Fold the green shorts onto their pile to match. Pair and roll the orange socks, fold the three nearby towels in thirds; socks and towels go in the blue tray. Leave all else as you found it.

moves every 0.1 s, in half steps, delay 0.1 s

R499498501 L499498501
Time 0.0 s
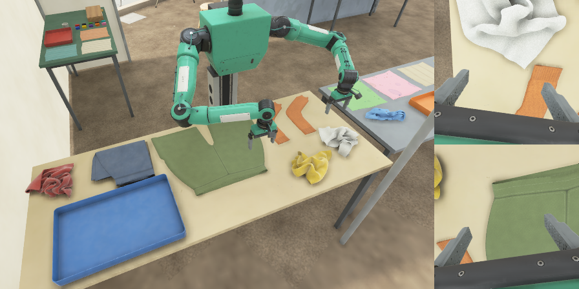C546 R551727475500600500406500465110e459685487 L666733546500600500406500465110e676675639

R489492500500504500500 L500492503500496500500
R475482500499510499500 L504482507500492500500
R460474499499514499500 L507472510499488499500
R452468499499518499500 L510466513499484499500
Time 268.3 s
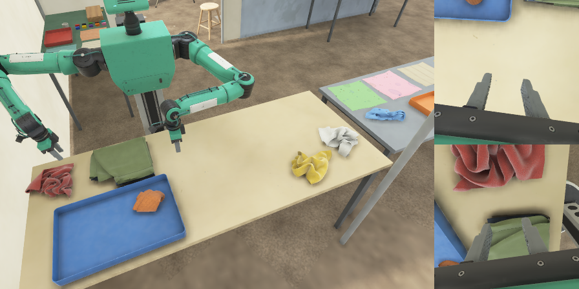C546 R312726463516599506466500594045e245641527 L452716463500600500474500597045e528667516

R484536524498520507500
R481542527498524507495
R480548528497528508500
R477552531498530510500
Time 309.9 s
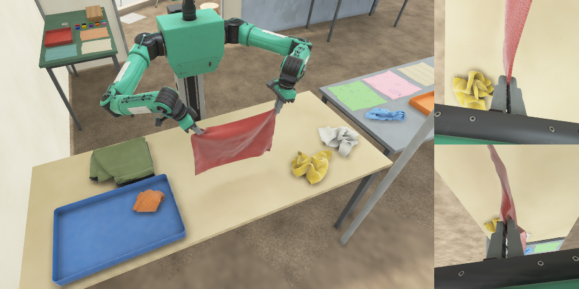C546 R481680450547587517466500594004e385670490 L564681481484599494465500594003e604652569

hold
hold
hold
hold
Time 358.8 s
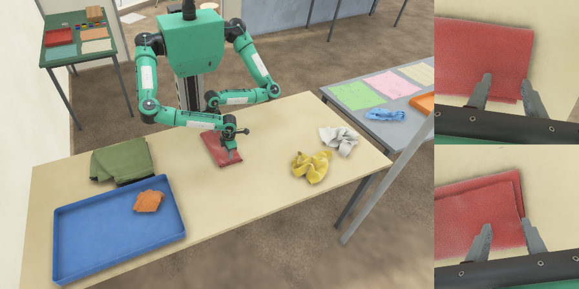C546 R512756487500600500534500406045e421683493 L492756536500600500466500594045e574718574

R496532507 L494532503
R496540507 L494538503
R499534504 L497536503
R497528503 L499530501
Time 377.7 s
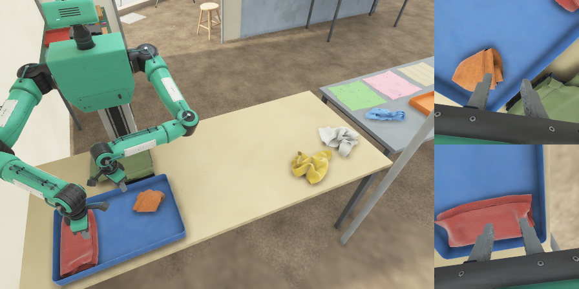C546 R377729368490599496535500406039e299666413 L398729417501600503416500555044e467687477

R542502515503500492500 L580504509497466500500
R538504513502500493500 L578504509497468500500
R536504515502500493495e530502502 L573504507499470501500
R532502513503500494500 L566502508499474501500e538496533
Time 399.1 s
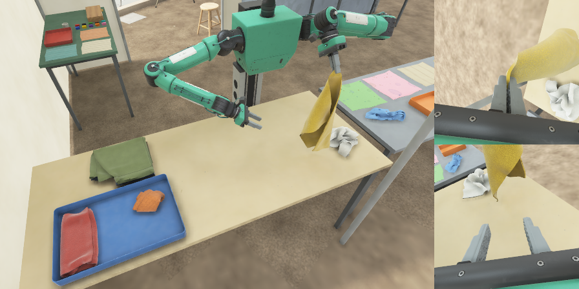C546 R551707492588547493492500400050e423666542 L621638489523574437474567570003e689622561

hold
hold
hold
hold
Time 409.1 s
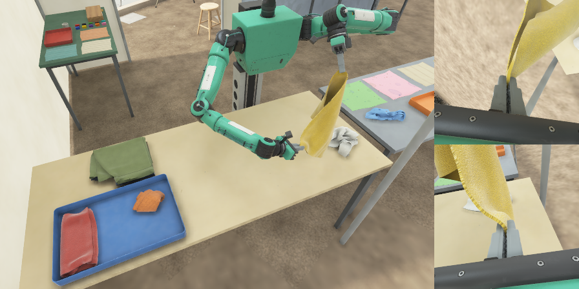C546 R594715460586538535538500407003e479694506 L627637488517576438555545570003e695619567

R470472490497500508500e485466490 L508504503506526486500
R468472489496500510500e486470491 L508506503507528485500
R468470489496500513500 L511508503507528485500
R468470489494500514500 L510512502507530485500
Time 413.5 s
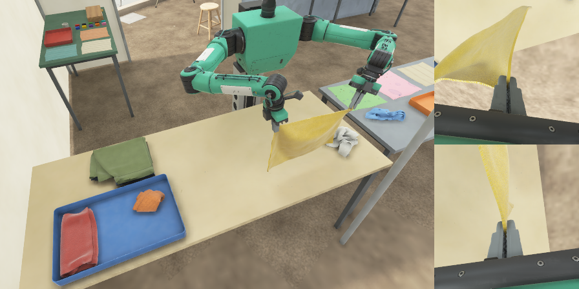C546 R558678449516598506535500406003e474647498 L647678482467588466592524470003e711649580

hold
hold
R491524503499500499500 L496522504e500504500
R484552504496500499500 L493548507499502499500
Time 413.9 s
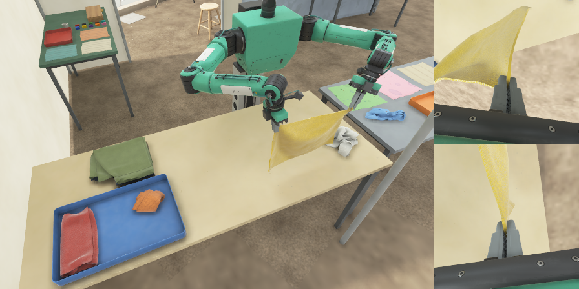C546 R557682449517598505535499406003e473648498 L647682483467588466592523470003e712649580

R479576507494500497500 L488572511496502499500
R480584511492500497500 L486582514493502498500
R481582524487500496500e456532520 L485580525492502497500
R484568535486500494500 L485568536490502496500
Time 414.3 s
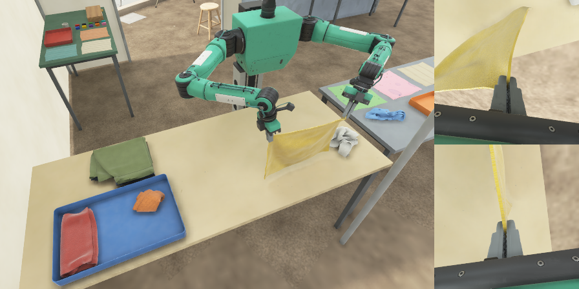C546 R553700452519598498535492407003e464655502 L644699486468587462593520468003e713657583

R482558548485502493500 L482558548489504494500
R481554555483500494500 L481556555487506493500
R479554556483500494500 L479556556489510491500e513522534
R481554555486500494500 L481554555489510491500e511520531
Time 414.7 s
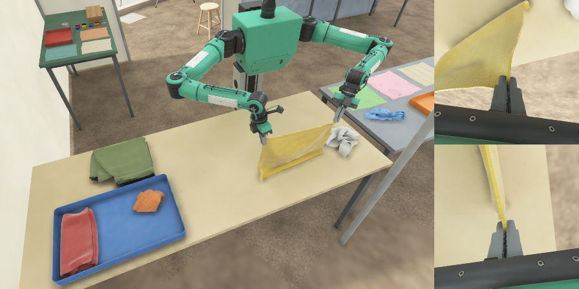C546 R549711462523597488534480408003e452660509 L641710496471585457592513463003e717663591

R481554555487500493500 L478554555487512490500e511522531
R479552556487500496500 L479552556487514490500e508524528
R478548558487500496500 L478550558487514490500e505522526
R478548558487500496500 L479548559486514488500e505526528
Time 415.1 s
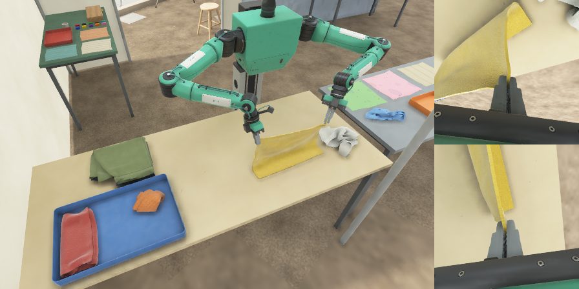C546 R545723474526594479533470410003e443664517 L636722508472583451589502454003e719668598

R478548558486500494500 L478548558488514487500
R478550558486500494500 L479550556488516487500
R478548555487498496500 L479548556486516486500
R479550556487498496500 L479550559485518484500
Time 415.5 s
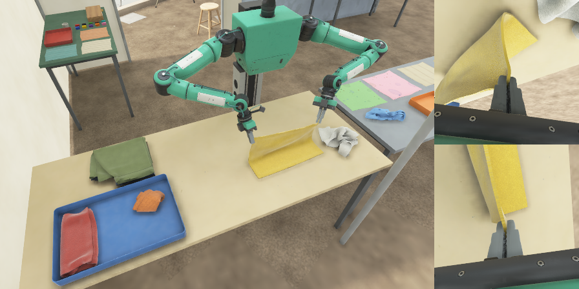C546 R541734486530590470532460414003e435667525 L632733520475580446582489444003e720674604

R478550558486500494500 L479550556483518483500
R478550558486500494500 L478552558485518481500
R478548558486500494500 L478548558486518480500
R479548556486500494500 L479548556486520480500
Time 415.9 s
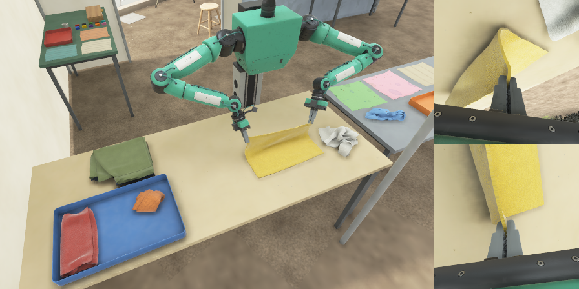C546 R536745498533586461530451418003e430670533 L627744532478577440572471436003e719682609

R478546558486500494500 L479548556486520480500
R479546559486500494500 L479548559485520478500
R476548565485500495500 L476550565485520476500
R473550567485500495500 L473550567484520474500
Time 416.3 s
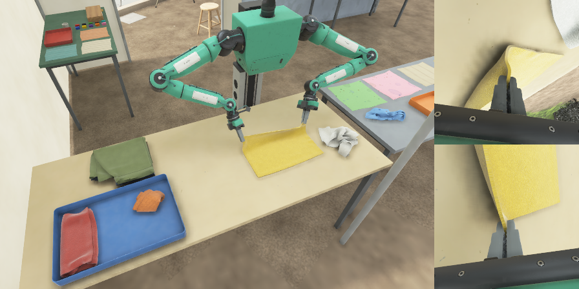C546 R531757513537579451528440425003e426674539 L622756546481573434553451431003e717691614

R476540556487500496500 L478540558486518477500
R484530544492500497500 L484530544490514481500
R493516521 L492516524
R498506507497500500500
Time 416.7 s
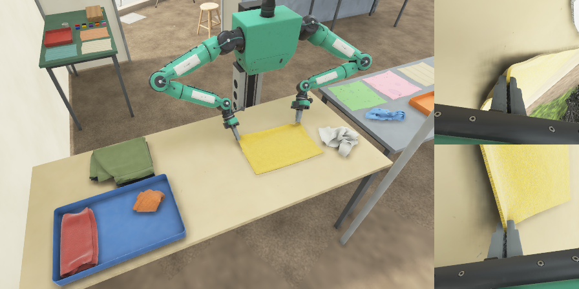C546 R528763521538576447526436428003e425678543 L619762554483571431542442430003e714698617

hold
hold
hold
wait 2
R499496499
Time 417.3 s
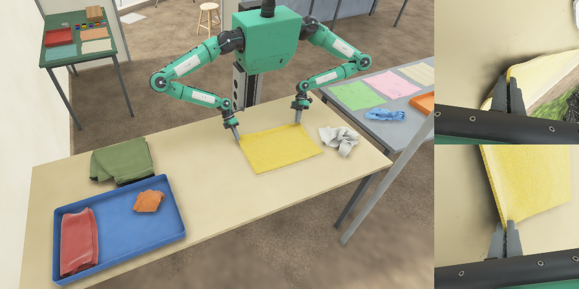C546 R528763521538576447526436428003e425678543 L619762554483571432542442430003e714698617

hold
R499498501
hold
hold
R501498501500500500510 L500500503499500499510
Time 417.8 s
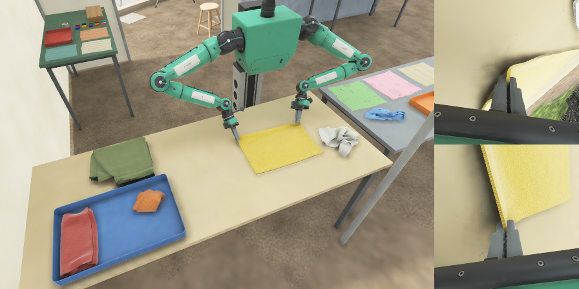C546 R528763520538576447526436428003e425677543 L619762554483571432542442430003e714698617

R501498501500500500508 L499500501499500499508
R500498503499500499511 L499500501500500500510
hold
L501498501
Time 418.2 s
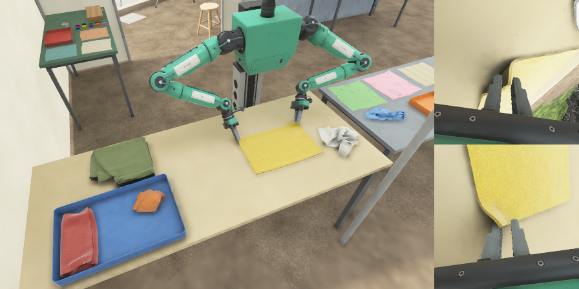C546 R528763520538575447526436428022e425677544 L619762554483571431542442430022e714698617

hold
hold
R494490511 L503492514
R485480522 L507482530
R483474525501500501500 L506478533
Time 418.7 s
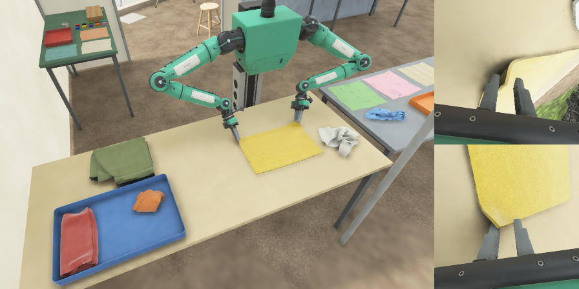C546 R527761522538575447526436428022e424675545 L619761556483571432542442430022e715697619

R488476520 L505478526
R497480508507502504500 L504484513506498497500
R503486503513506510505 L503488506513498496505
R508490500518508513500e517508475 L500490503518496496500
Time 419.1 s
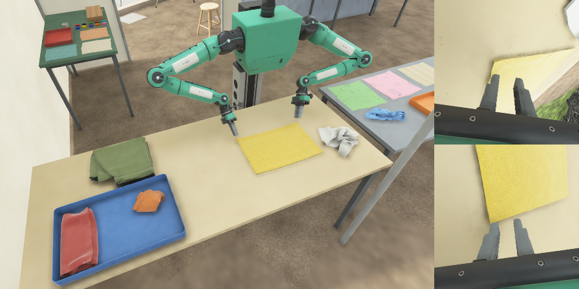C546 R525757525536578449527439425024e423673545 L621757560484573433542444429023e716695620

R513492499524510516500e526514464 L501492504523492495500
R516492499528514518500e533520457 L500494506527490493500
R518492502528516518505e538524453 L498496507531488495505
R521494499527516516500 L500496508530486496500
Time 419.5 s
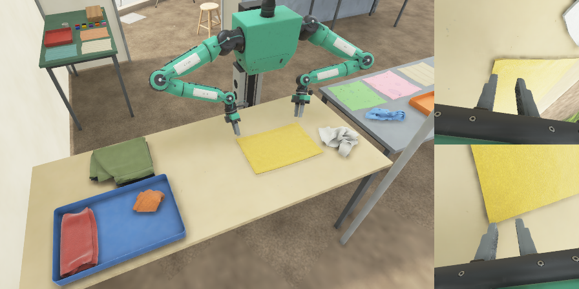C546 R528755524520591464525460412032e429677536 L621756561492586450545458421032e714695610

R524494499527518513500 L501498507526486498500
R527494499521520510500 L500498506521484499500
R528494495515520507500 L499500504518482499500
R536496488513522504500 L500500503516480499500
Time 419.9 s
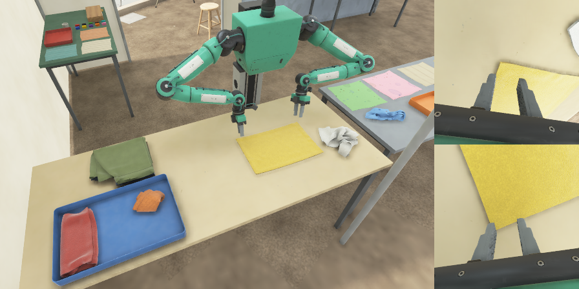C546 R534754523509597478514476404032e439682527 L621755562499593464554471421032e711696603

R544496482511524503500 L500500503511478500500
R556496477511526503500 L499500501510476502500
R561496474510528504500 L499500501511476500500
R570494469508532503500 L500500500510474502500
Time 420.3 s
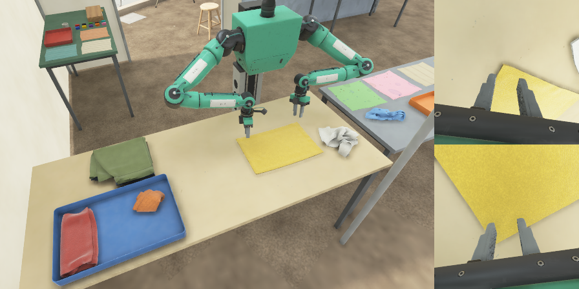C546 R545754518503599485496485401032e452689518 L620756562504596473568478430032e708698599

R577494465508534500500 L499500499510472502500
R583496465508534500500 L499498499508472503500
R584496463508534500500e590522466 L499498499507472502500
R590496461507534499500e593518469 L497500500507470502500
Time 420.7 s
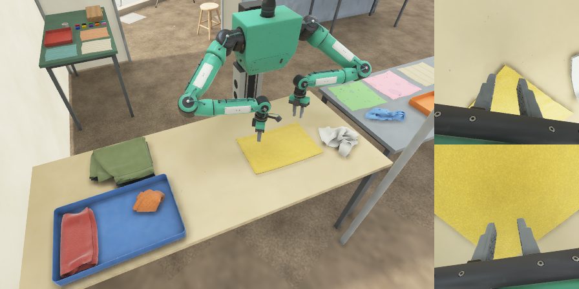C546 R560753510499600491474491404032e470695510 L620756561506598480580483442032e706701597

R593496461506536497500 L496500499508470503500
R595496464506536497500 L497498497507470504500
R595496466506536497500 L497498497506468503500
R594496468504534499500 L496500499506468503500
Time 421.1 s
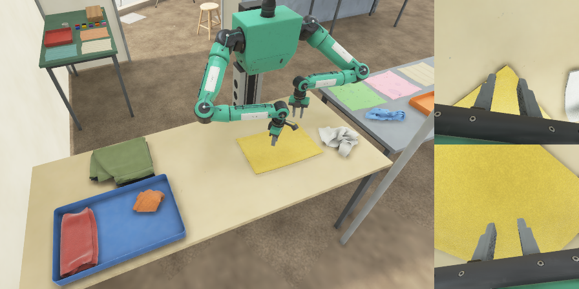C546 R581752501499600497449497414032e491699505 L620756560508599487591488461032e703704596

R591496473503534497500 L497500497504468504500
R588498479501534499500 L496498496504470504500
R587498483501532499500 L494498497504470504500
R584496489500530497500 L494498497504470504500
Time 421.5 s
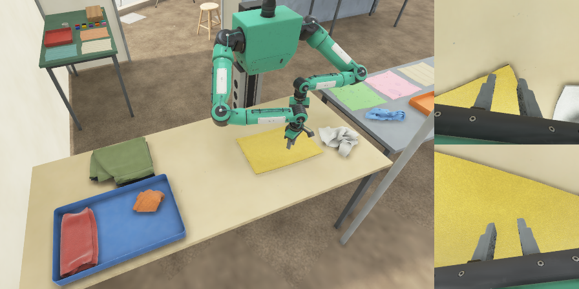C546 R601752495499600500428499430032e511702505 L619756559507599493598492484032e701707596

R576498496499528499500e578498506 L497500497504470504500
R579504504499528499500e580498511 L496502496503468506500
R585512510499528499500e586504520 L493504496504464507500
R587520516499528499500e590506527 L493510496504464507500
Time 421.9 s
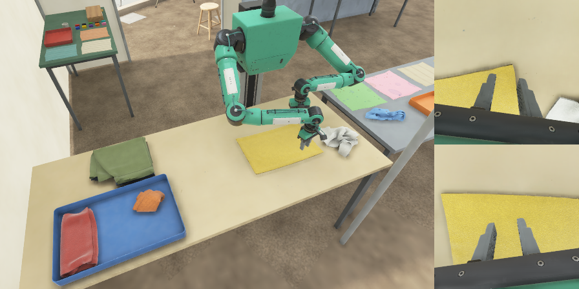C546 R618753494500600501415500447032e529702507 L618756558504600497600496507032e700710598

R585526519499526499500 L494514494503464506500
R572524517499522499500 L494512497501470504500
R549520514499514499500 L496508499500480503500
R527512508499508499500 L496504499500488500500
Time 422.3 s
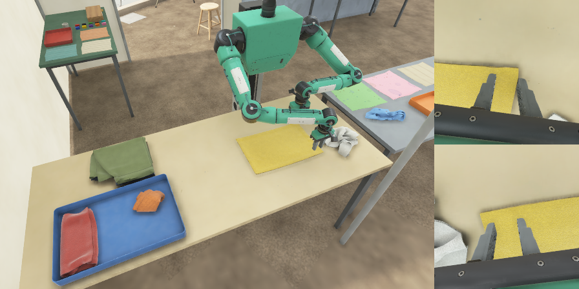C546 R637759498500600500407500464032e544703513 L618759557500600500595500532032e699713601

hold
hold
hold
hold
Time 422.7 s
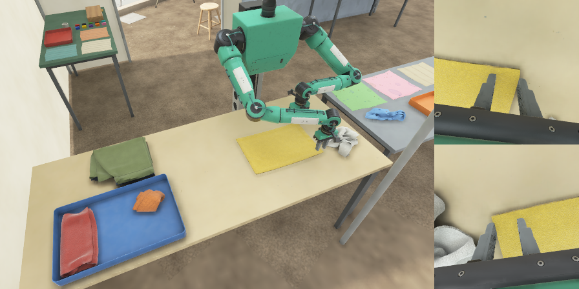C546 R638760498500600500406500465032e546703514 L617760557500600500594500534032e698713600

hold
R499514501 L497516503
R497528500 L496532504
R497532500 L497534506
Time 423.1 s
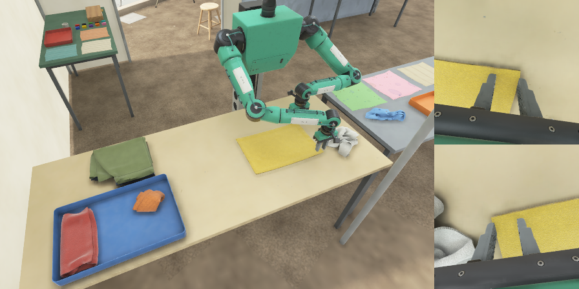C546 R638763498500600500406500465032e546704515 L617763557500600500594500534032e698714602

R499524501 L499528504
R497518503 L499520501
R497512503 L497512500
R497506500
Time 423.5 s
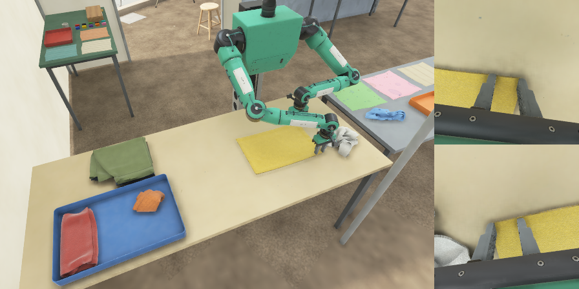C546 R638767498500600500406500465032e546706516 L617767558500600500594500534032e698715603

R496504501500500500490 L497506500500500500490
R494504500500500500490 L496506499500500500490
R493504498500500500494 L494504500500500500495
R490504498 L493504498e493510501
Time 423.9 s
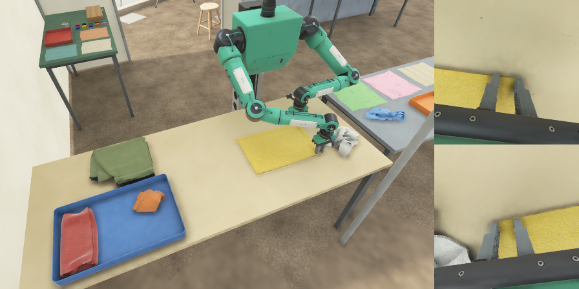C546 R638767498500600500406500465019e546706516 L617767557500600500594500534019e697715603

R490504498501500501492 L493506498500500500491
R489504497 L490504498
R489504497500500500494 L490504498500500500495
R489504497500500500494 L490506498501500501495
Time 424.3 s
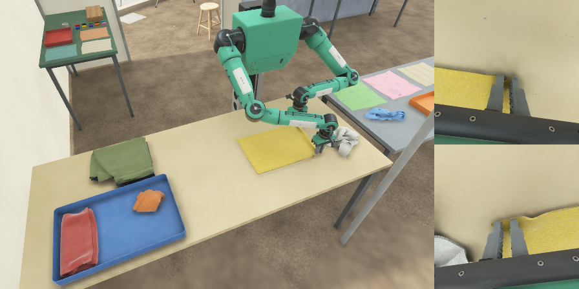C546 R636767497500600500406500465004e545706516 L615767557500600499594500534003e696716602

R490504498 L492506500
R490504498 L492506500
R490504498 L492506500501500499500
L492506500
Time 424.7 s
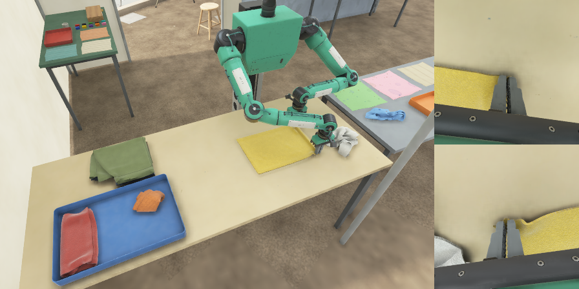C546 R635767497500600500406500465004e544706515 L615767556500600500594500534003e695717601

R493504498
R493504498
hold
hold
R492486497500502497500 L490486498501500499500
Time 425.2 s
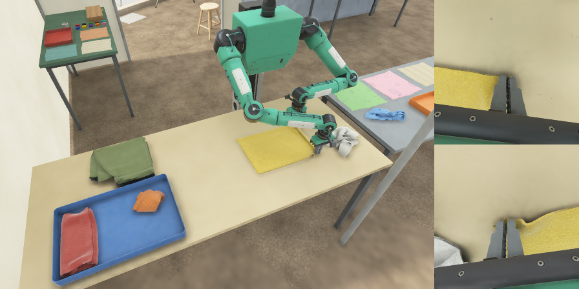C546 R635767497500600500406500465004e543707515 L614767556500600500594500534003e695717601

R489468497503502494500e480492485 L483466497503500494500
R485456495504500490500e469488480 L477454494504500490500
R480452494504500487500 L473450492504500487500e474488436
R473456490505500485500 L469454491506500486500e469476416
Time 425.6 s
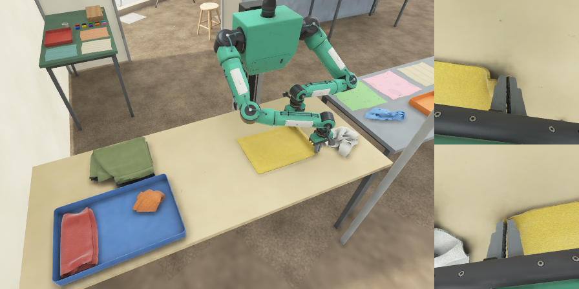C546 R631758495508600503406509466004e536705511 L609758555508600502594492534003e690716591

R465464487506500483500 L463462488506502483500e461470407
R461474485507500482500 L461472485509502480500e449470407
R459478484509500480500 L458476485509500480500e444468410
R458482485509500480500 L456482486509500480500e441468415
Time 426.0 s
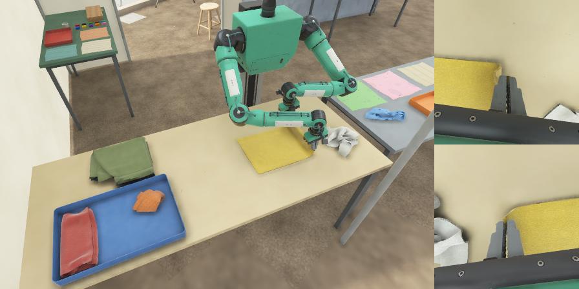C546 R623752492522597508409524467004e522707509 L601752551522597508591477533003e680710572

R458486485507500479500 L455486485507500479500e435464418
R456492484507500479500 L454490484507500479500e431464425
R456496484509500480500 L455496485509500480500e431464434
R456500484509500480500 L455500485507500479500e426466441
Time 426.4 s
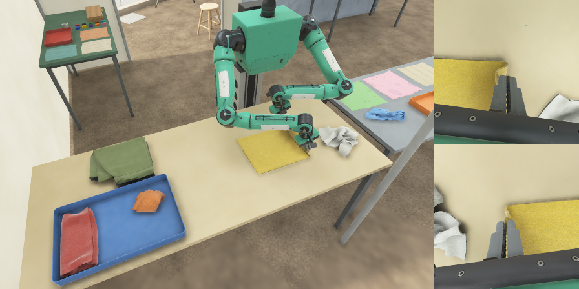C546 R614751488537592514414539468004e507710510 L591751548537592514587461531003e664702556

R458504485507500479500 L456502484507500479500e423466446
R458508485507500479500 L456506484509500480500e423466452
R459510484506500480500 L458510485507500482500e424468459
R462514484507500482500 L459516486506500480500e421474467
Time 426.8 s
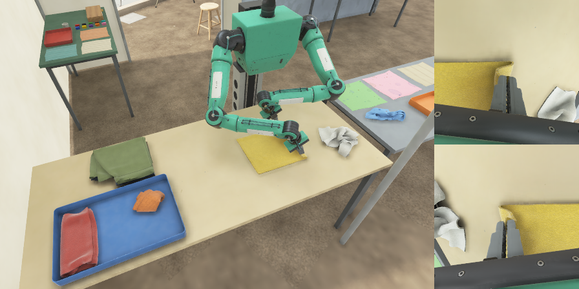C546 R606753485549586518420552470004e494714514 L583752544549585518580448529003e647695546

R464520485507500482500 L461522488507500482500e421480476
R463528488507500482500 L461528488507500485500e420474477
R463530488505500485500 L462532487506500486500e421468479
R468530489504500487500 L466532488503500489500e424474484
